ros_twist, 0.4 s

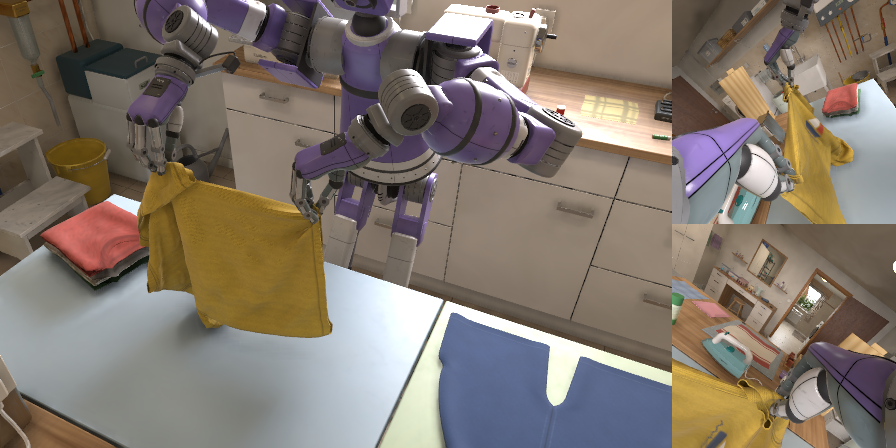R 580 -132 364, 26 2 -97, 96 7 26, 1, tips 19 36 126, 21 53 127, 4 50 125, -12 47 122. L 533 124 333, 8 -12 -99, -51 85 -14, 0, tips 14 -39 124, 22 -51 126, 2 -48 125, -12 -47 122. Base. Camera 1155 478 850, -71 -36 -61, -45 89 0

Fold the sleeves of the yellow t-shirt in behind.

right_twist: {linear: {x: 0.004, y: -0.025, z: 0.006}, angular: {x: 0.00, y: 0.00, z: 0.00}}
right_gripper: {position: 0.000}
right_thumb: {thumb_x: 0.000, thumb_y: 0.000, thumb_z: 0.000}
right_index: {index_x: 0.000, index_y: 0.000, index_z: 0.000}
right_middle: {middle_x: 0.000, middle_y: 0.000, middle_z: 0.000}
right_ring: {ring_x: 0.000, ring_y: 0.000, ring_z: 0.000}
left_twist: {linear: {x: 0.000, y: 0.000, z: 0.000}, angular: {x: 0.00, y: 0.00, z: 0.00}}
left_gripper: {position: 0.000}
left_thumb: {thumb_x: 0.000, thumb_y: 0.000, thumb_z: 0.000}
left_index: {index_x: 0.000, index_y: 0.000, index_z: 0.000}
left_middle: {middle_x: 0.000, middle_y: 0.000, middle_z: 0.000}
left_ring: {ring_x: 0.000, ring_y: 0.000, ring_z: 0.000}
cmd_vel: {linear: {x: 0.000, y: 0.000}, angular: {z: 0.000}}
